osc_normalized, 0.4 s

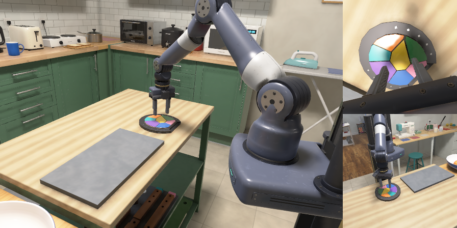R 470 -348 861, 0 0 -100, -81 -59 0, 52. Base. Camera 280 688 1306, 12 -91 -40, -99 -16 6

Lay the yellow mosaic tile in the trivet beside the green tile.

[-0.108, 0.080, 0.442, 0.000, 0.000, 0.000, 0.05, 0.000, 0.000, 0.000]
